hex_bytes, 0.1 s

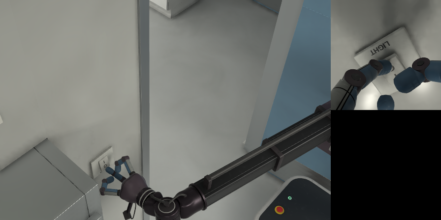R -141 1180 780, -71 17 68, -43 -87 -24, 9, tips 0 0 147, 16 9 109, -17 9 108. Camera 2368, 2 75 66, 100 -3 0

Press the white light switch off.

7FB810815800800800EF7800800800800800800800800800
